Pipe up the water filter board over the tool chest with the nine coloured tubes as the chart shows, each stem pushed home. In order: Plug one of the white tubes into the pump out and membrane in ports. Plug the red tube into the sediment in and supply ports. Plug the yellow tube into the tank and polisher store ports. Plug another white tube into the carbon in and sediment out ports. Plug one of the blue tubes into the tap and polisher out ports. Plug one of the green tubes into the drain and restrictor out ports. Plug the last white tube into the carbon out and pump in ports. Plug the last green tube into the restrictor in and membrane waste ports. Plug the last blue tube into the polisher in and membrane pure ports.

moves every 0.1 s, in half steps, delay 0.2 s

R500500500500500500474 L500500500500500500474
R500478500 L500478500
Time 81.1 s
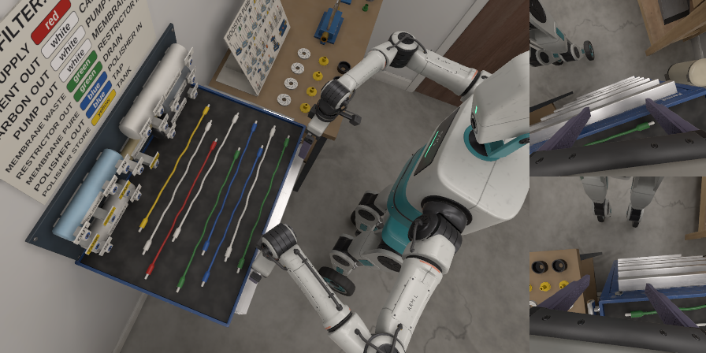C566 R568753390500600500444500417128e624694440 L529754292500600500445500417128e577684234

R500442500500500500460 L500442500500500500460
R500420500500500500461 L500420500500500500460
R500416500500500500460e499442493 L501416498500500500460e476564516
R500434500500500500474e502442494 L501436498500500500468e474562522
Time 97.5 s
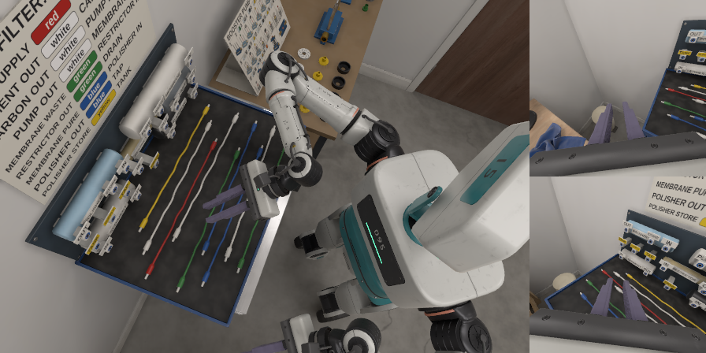C566 R488704315421559481477500597024e530678399 L507704233421559481477500597024e590678175

B507500422
B507499424
B507499427
B507500432
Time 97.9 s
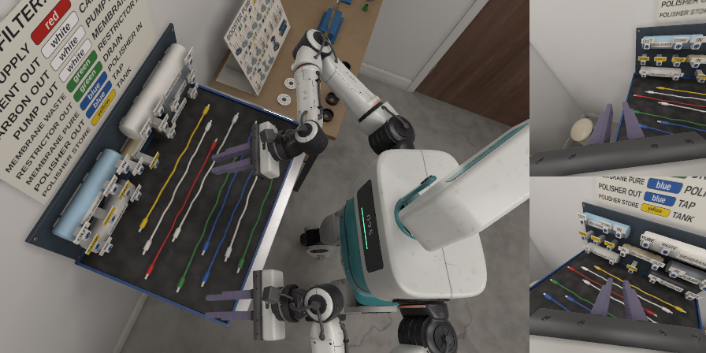C566 R491704347419559501501500600024e553678418 L490704262419559501501500600024e556678186

B506500437
B505500443
B505500449
R500500500 B504500456
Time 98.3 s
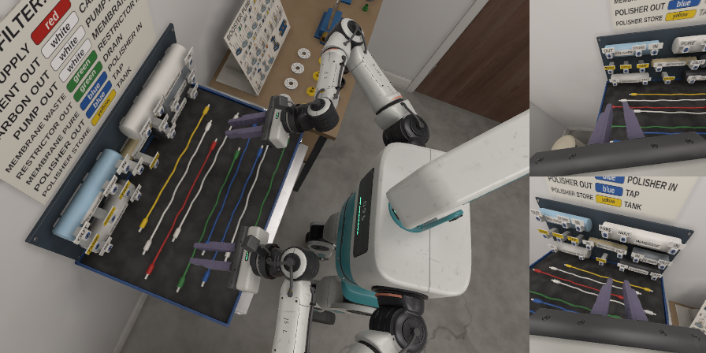C566 R500704373421559517522500598024e576678430 L481704290421559518522500598024e530678203

L499500497 B503499464
R499500497 B503500473
B502500482
L499502497 B501500491
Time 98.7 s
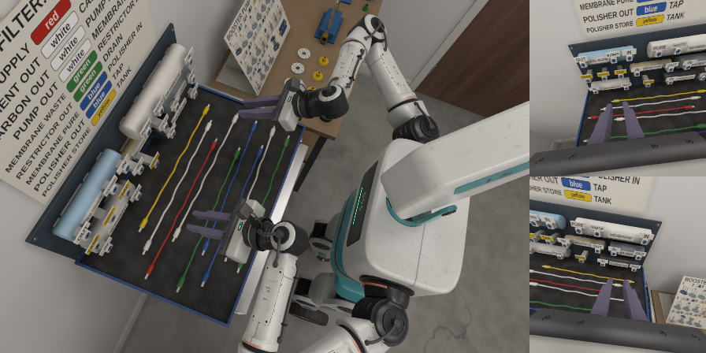C566 R508704388424559527534500594024e592678435 L479704308424559527534500594024e515678216

R499500497
hold
hold
hold
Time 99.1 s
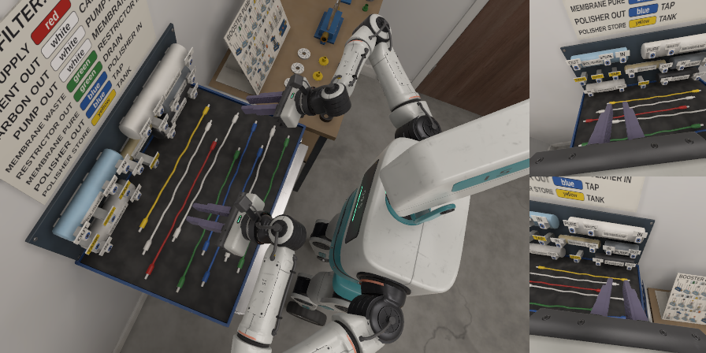C566 R510704390425559529536500593024e596678436 L479704311425559529537500593024e511678220

hold
R489522500499514497500 L484522496501484498500
R480544500495528496500 L468544493500470496500
R474554500495534496500 L461554495500466494500
R476552501495534496500 L464552492500464494500
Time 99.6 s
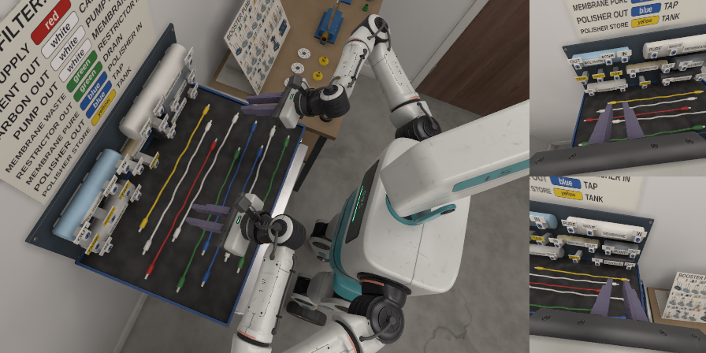C566 R509706390426559532540500592024e592678435 L478706311423559526532500595024e510678222

R479552498495534496500e436506456 L467552491500464494500
R479552498496534494500e443492455 L466552492500466494503
R478552500496532494500e452478454 L466552492502466494500
R478550500495532496500e457472452 L467552491502466494500
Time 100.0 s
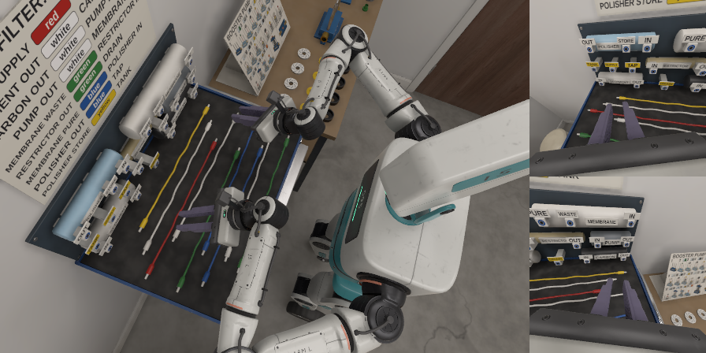C566 R504718390439564548563502578024e577680426 L470718309422563505505499600024e506682233

R478550500495532496500e458478450 L468550493500466496500e493504547
R479550498493532495500e460484446 L466550492500466496500e493498547
R479550498493532495500e460494446 L466550494502466494500e498510547
R479546498495530496500e464512452 L468552493501466492500
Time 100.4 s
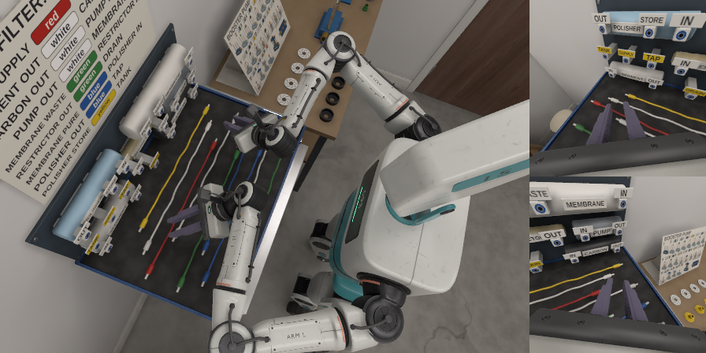C566 R499729390456567559581501559024e567675415 L462730307427566485478499598027e504685243

R487530499497518497500 L466552492500466494500
L470548494502468496500
L484528496501482498500
hold
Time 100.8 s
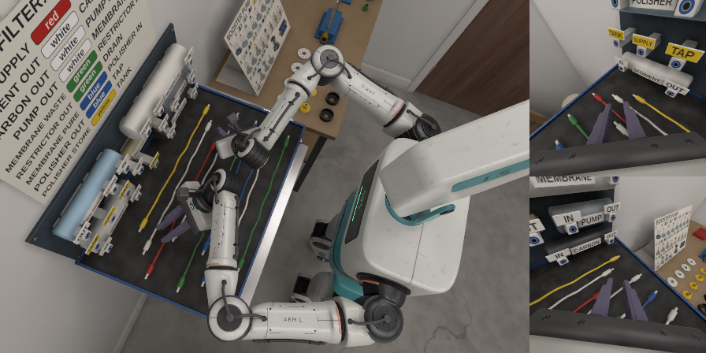C566 R495739390471571565591499541024e559676405 L454741306437570466453500588027e503689254

L500500500
hold
L499500502500500500500
hold
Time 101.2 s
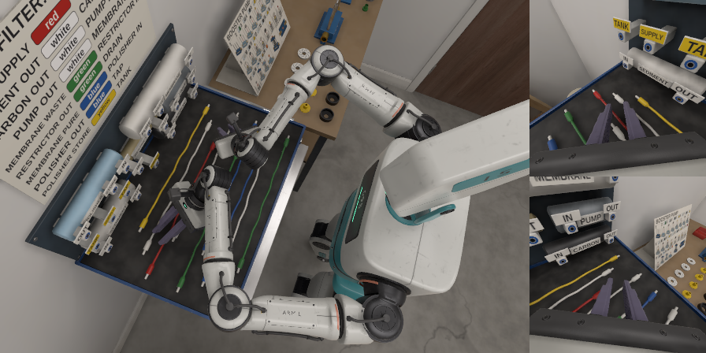C566 R495739390471571564591500541024e559676405 L452745305441571461446500584027e503691257

hold
hold
L488504493500486500500
L473508487500470500500
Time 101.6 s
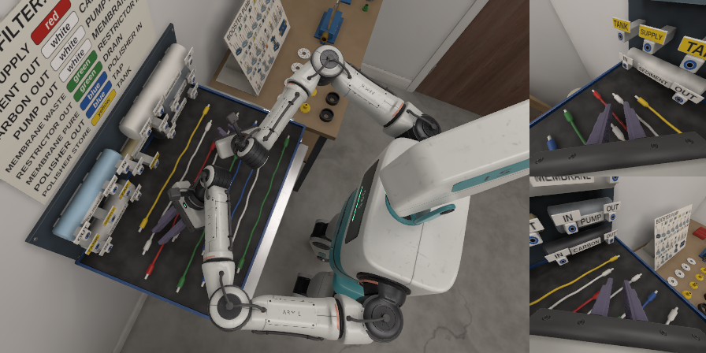C566 R495739390471571564591500541024e559676405 L452745305441571461445500584027e503691257

L469510485500466500500
L471510486500466500500
L471510486502466501500
L475514487502470501500
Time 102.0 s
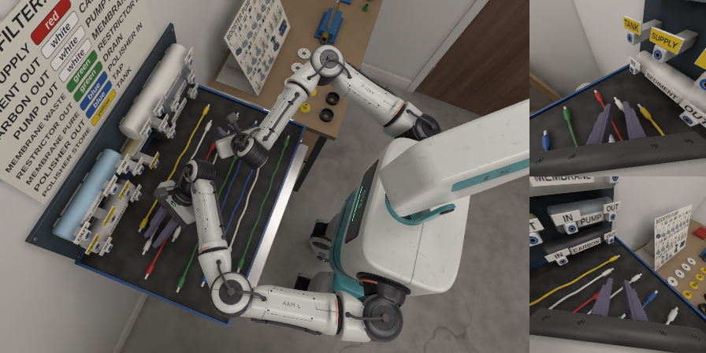C566 R495739390471571564591500541024e559676405 L447746302450571450429501570027e504693264

L484526491499482502500
L494536498
L500526500
hold
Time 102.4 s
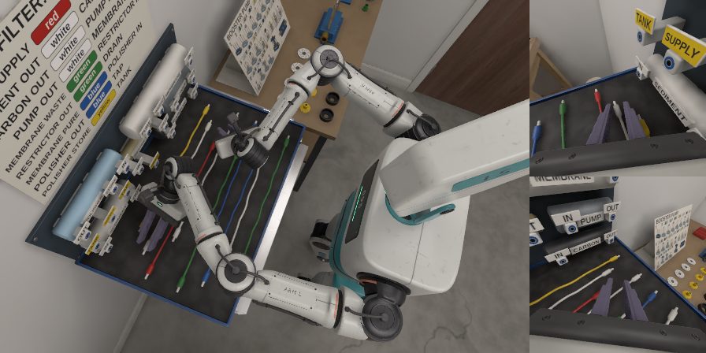C566 R495739390471571564591500541024e559676405 L442751300461571441417500556027e506696275

hold
hold
L498504499501500498473
hold
hold
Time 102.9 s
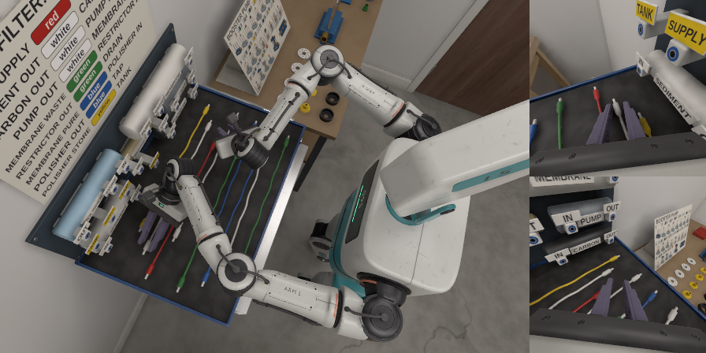C566 R495739390471571564591500541024e559676405 L443753300460570441417500556027e506697275

hold
hold
L501504498500500500500
hold
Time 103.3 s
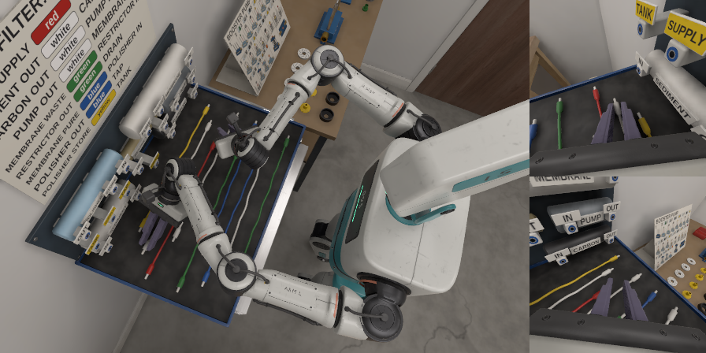C566 R495739390471571564591500541024e559676405 L442753300460571441417500556013e506697275

hold
L505486498500508500500
L512472496501518498500
L518472494500526500500
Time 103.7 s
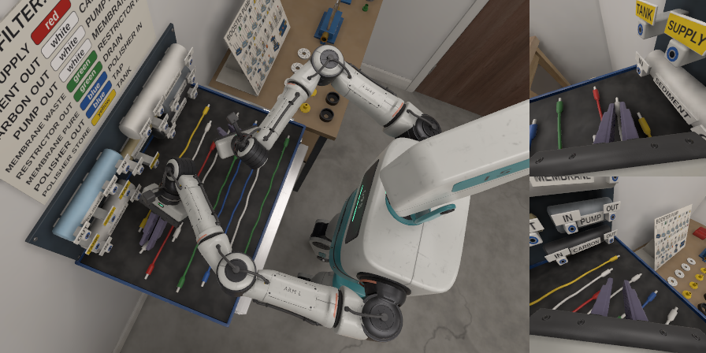C566 R495739390471571564591500541024e559676405 L442753300460570441417500556012e506697275

L524486495500532500500
L523492497500532500500
R495502496500498500500 L523494497499532497500e495484444
R473512471500488500500 L526494496499532497500
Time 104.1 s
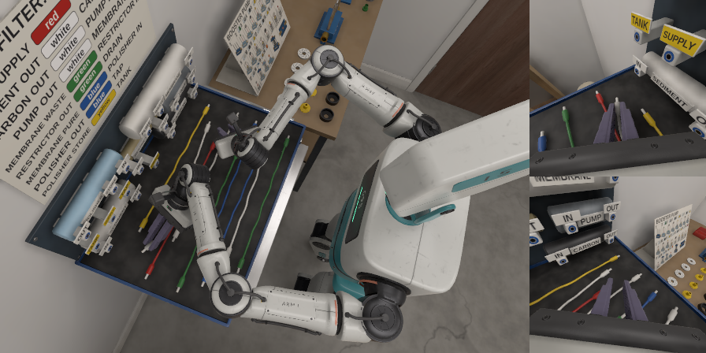C566 R495739390471571564591500541024e559676405 L446748300449570451430499571012e503694262

R450522449500476500500 L526494496500532500500
R437526437500470500500 L524494495500534500500
R441526439500472500500 L523494497501534498500
R464514461499482502500 L525494497501532498500
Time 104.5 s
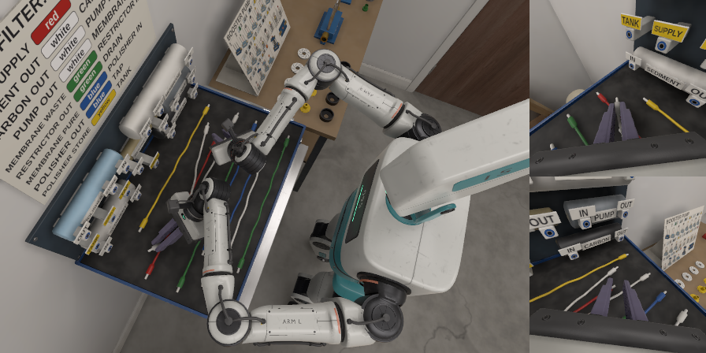C566 R489741384465571561587500549024e557678401 L452747299438570465450500587012e503692248

L523494497498530499500
R500500500 L516496498498518499500
L504498500500506500500
L499500502
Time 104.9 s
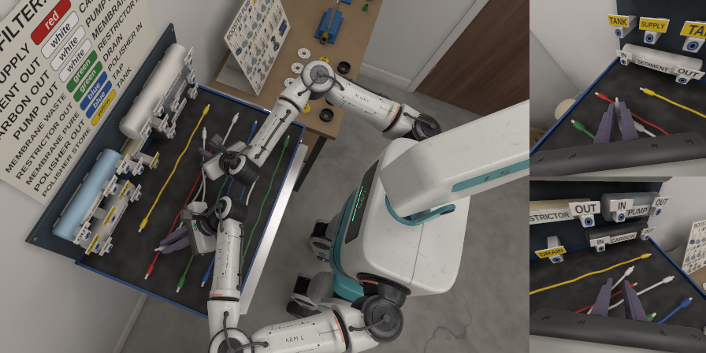C566 R481745375457571556579500561024e554680396 L457745298432571481473500596012e505690236

hold
hold
hold
hold
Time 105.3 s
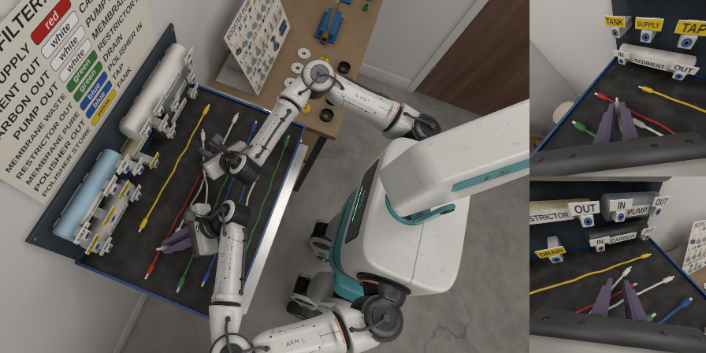C566 R481745376457571556579500561024e554680397 L458745298431571483476500597012e505690235

hold
hold
R496504516500516500500
R491508531500532500500
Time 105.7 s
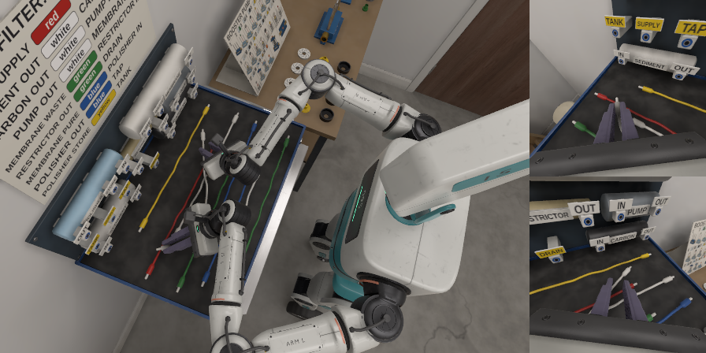C566 R481745376457571556579500561024e554680397 L458745298431571483476500597012e505690235

R491508533500536500500
R491508533500536500500
R492508534502538501500
R491508533502538501500
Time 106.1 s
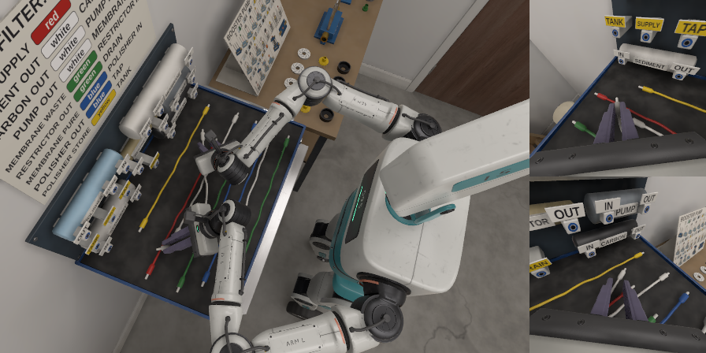C566 R479746381468571563590500545024e552683392 L458745298431571483476500597012e505690235

R491508533500536500500
R491510531500532500500
R494524519502520501500
R498536506
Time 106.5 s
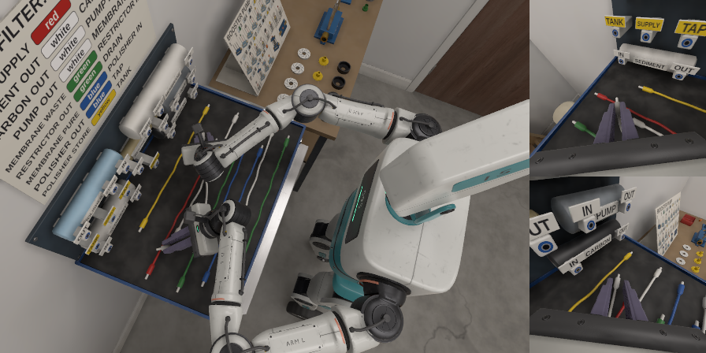C566 R477748388488571570599500517024e548688381 L458745298431571483476500597012e505690235

R500526500
hold
hold
hold
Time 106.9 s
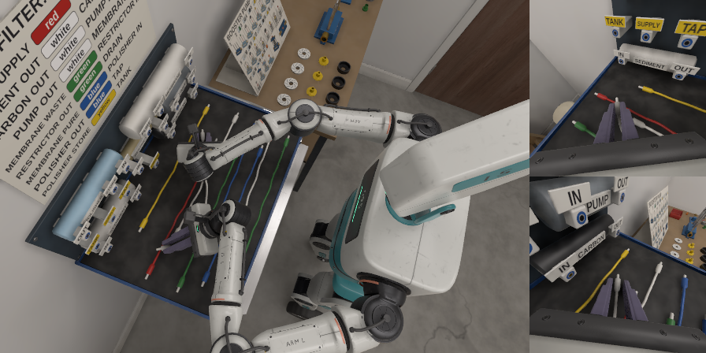C566 R477753391495570571600500508024e547693375 L458745298431571483476500597012e505690235

R499504502498500499476
hold
hold
hold
hold
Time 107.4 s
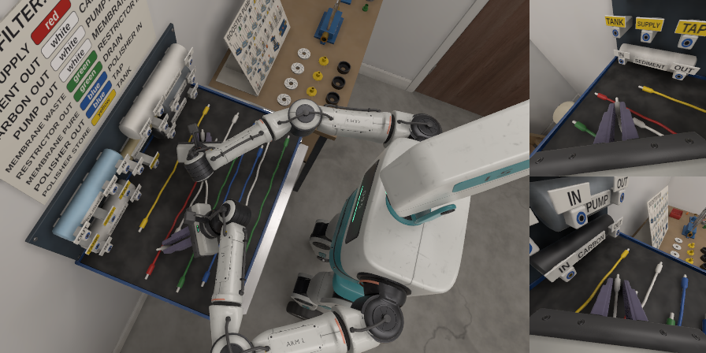C566 R477753391495570571600500508023e547693375 L458745298431571483476500597012e505690235

hold
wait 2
R504476495498486499500e506468537 L511488511500514500500e500502500
R510446491498474499500 L522472526500526500500
R518434499500468500500 L526458546500528500500e502470496
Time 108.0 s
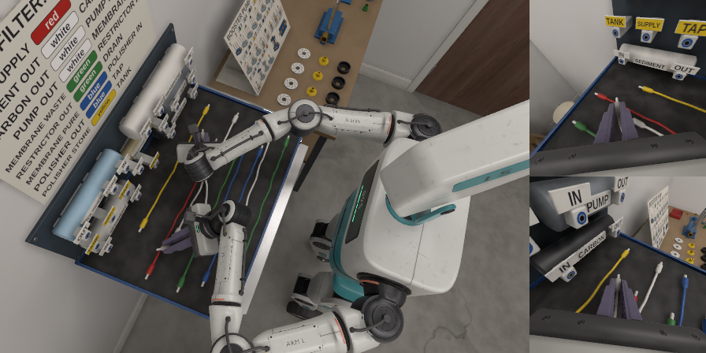C566 R477753391494570571600500508012e547693375 L458745298431571483476500597012e505690235

R518440508500466500500 L524450562501524498500
R519450517498464499500 L522448572501518498500
R521456522499462497500 L519446575500516500500
R523458523501462498500e552458578 L519448575500516500500
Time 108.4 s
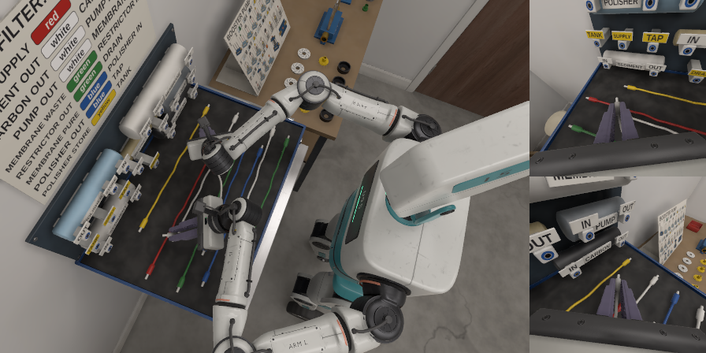C566 R480741390478570567595500531012e552681392 L463737307429571496495500600012e505686235

R523460523500464500500 L519448573500516500500
R521462522500464500500 L519448573502516501500
R521462522500462500500 L519448573502514501500
R521460522500462500500 L519448575500514500500
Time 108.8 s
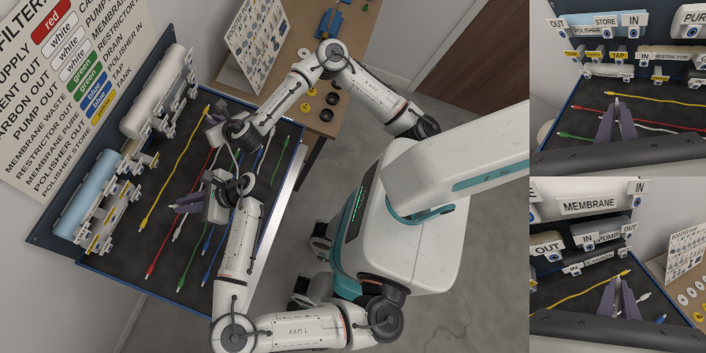C566 R485731395459570558582500557012e563673410 L467725324430571505507500600012e504680246

R523460523500464500500 L519448575500516500500
R523462523499464497500 L519448573502516501500
R520464524499464497500 L520448571501514503500
R511470535500464500500 L519446573499514502500
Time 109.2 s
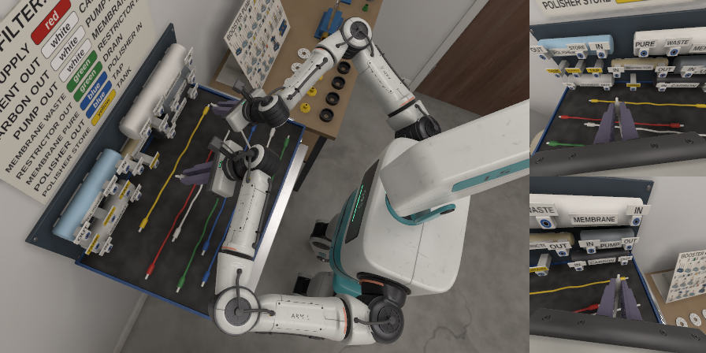C566 R490723400444570544562500579012e579669424 L472713341431571513519500598012e505674258

R498482547500468500500 L519448575500516500500
R478504554500480500500 L519448575502516501500
R457524556 L517452568502514501500
R448528546e483508495 L509470541502510501500
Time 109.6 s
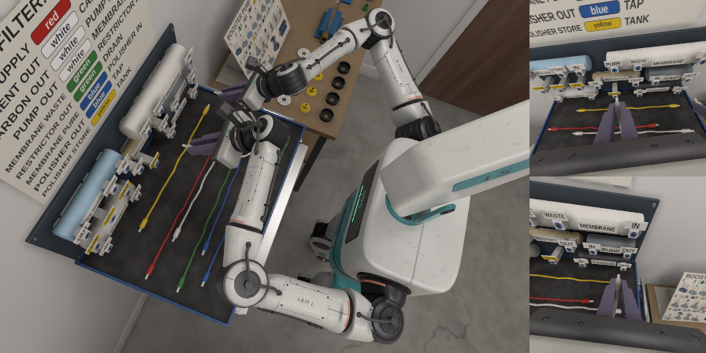C566 R492716407435571527539500592012e596671434 L476701357433571520529500596012e508668271

R453520530 L504492512
R471508512
hold
R500500500 L500500500
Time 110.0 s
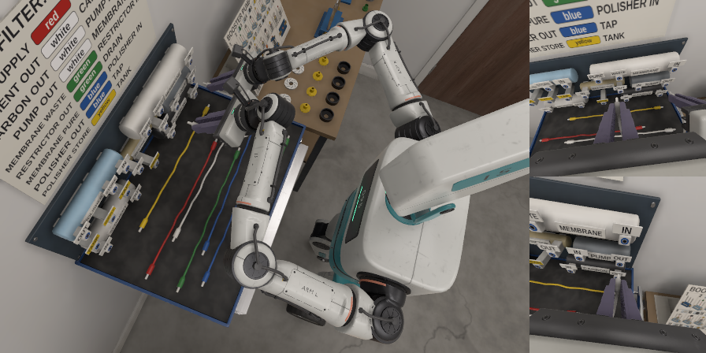C566 R482721417434571525536500593012e594674434 L479695367434570526536500593012e511665277

hold
hold
hold
R487498505
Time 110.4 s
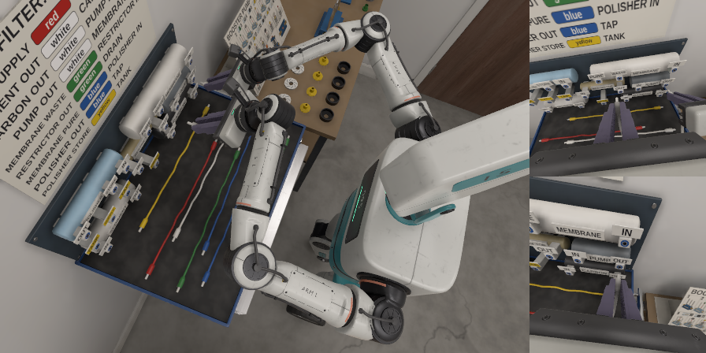C566 R481721418434571526536500593012e593674434 L478695367434570526536500593012e511665277

R474498511
R474500511
R482500508
R487500505
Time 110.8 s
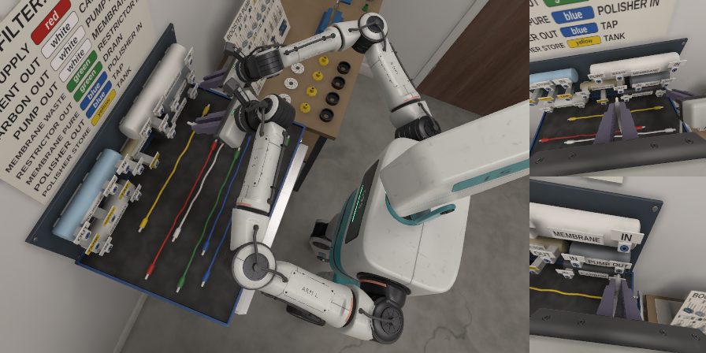C566 R478721419434571525536500593012e591674433 L478695366434570526536500593012e511665277

R490500504
hold
hold
R500500500
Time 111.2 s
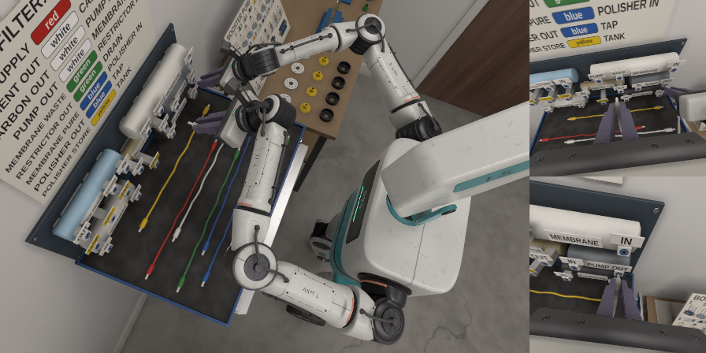C566 R476721420435571525536500593012e589674432 L479694366434570526536500593012e511665277

R507500499
R510500498
R504500500
R495500502
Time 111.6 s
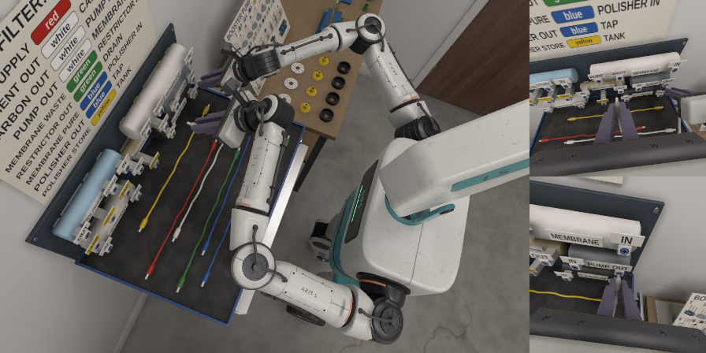C566 R477721420434571526536500593012e590674433 L478695366434570526536500593012e511665277

R490502502
R490500504
R490500504
hold
